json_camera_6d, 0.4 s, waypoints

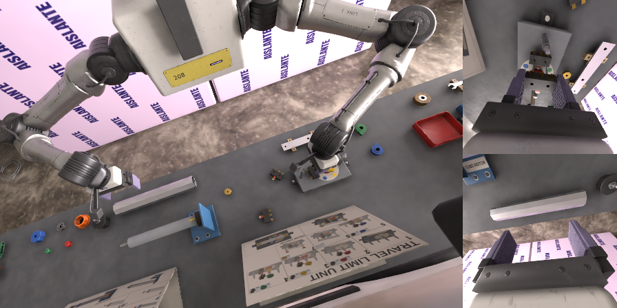R -359 114 725, 18 43 89, -94 33 2, 94. L 297 32 759, 18 43 88, -29 -84 47, 48. Base. Camera 851, -18 -43 -89
{"right": {"position": [-0.359, 0.114, 0.725], "rotation": [0.285, 0.839, -0.465, -0.942, 0.334, 0.025], "gripper": 0.094}, "left": {"position": [0.297, 0.032, 0.759], "rotation": [-0.941, 0.339, 0.024, -0.289, -0.836, 0.467], "gripper": 0.048}, "base": [0.000, 0.000, 0.000]}

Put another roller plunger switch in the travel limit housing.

{"right": {"position": [-0.359, 0.114, 0.725], "rotation": [0.285, 0.839, -0.465, -0.942, 0.334, 0.025], "gripper": 0.094}, "left": {"position": [0.296, 0.034, 0.762], "rotation": [-0.940, 0.340, 0.026, -0.290, -0.837, 0.465], "gripper": 0.039}, "base": [0.000, 0.000, 0.000]}
